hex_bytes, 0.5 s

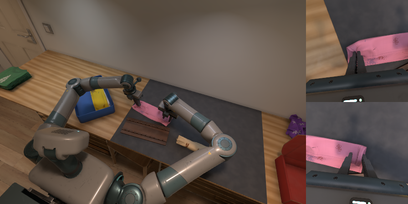R 127 901 670, 2 96 26, 86 11 -49, 34. L -75 901 789, 23 96 14, 83 -12 -55, 3. Base. Camera 1820, 3 74 67, 100 -3 0

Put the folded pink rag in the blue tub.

7C68737637C87F7804B1F800800800800800800F48800800800
